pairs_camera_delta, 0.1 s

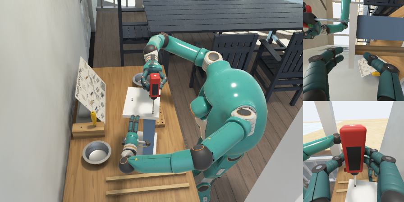R 13 -64 1151, 8 79 -61, -100 2 -10, 35, tips 0 -25 145, 12 27 146, -12 27 146. L -76 102 1226, 10 -68 73, -4 73 68, 49, tips 0 33 145, 12 -33 147, -12 -32 147. Base. Camera 1283, 4 -73 -68

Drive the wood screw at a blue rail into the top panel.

R: position x=-2 y=+8 z=+7 rotation rx=+0.9 ry=+0.1 rz=+0.0 grip=-15 thumb thumb_x=+0 thumb_y=+36 thumb_z=-18 index index_x=+0 index_y=-32 index_z=-12 middle middle_x=+0 middle_y=-31 middle_z=-12 | L: position x=-1 y=+0 z=-1 grip=-1 thumb thumb_x=+0 thumb_y=+0 thumb_z=+0 index index_x=+0 index_y=+0 index_z=+0 middle middle_x=+0 middle_y=+0 middle_z=+0 | base forward=+0 left=+0 turn_left=+0.0
